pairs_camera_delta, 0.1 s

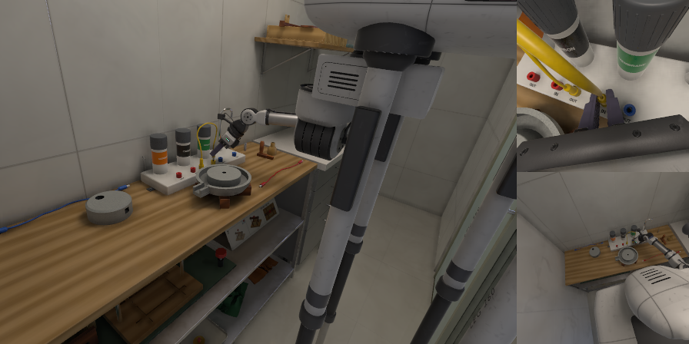R -190 -84 1148, -71 62 35, 10 -41 91, 12. Base. Camera 1325, 10 -90 -43

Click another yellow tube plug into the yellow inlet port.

position x=-1 y=+7 z=+3 rotation rx=+0.1 ry=+0.2 rz=-0.4 grip=-12 | base forward=+0 left=+0 turn_left=+0.0
